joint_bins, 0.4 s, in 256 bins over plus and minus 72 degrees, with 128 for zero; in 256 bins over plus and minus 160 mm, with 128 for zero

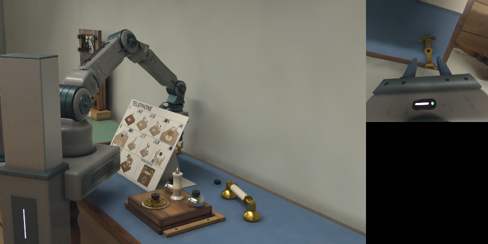R joints 4 58 -22 76 25 51 -12, 654 -179 87, -1 1 -100, 36 93 0, 50. Torso joints 565. Base. Camera -1191 -728 606, 94 26 -23, 27 -96 2

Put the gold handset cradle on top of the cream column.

128 129 129 129 128 126 128 117 128 128 128 128
